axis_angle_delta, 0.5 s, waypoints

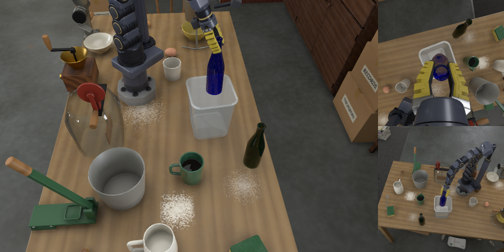R 356 60 382, 40 18 -90, 43 -90 1, 23. Camera 796 -569 915, -42 48 -77, 75 66 0

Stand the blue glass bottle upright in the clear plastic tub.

position: 0.1 -0.1 -14.1; rotation: 0.19 0.61 0.77 0.7; gripper: 0.4
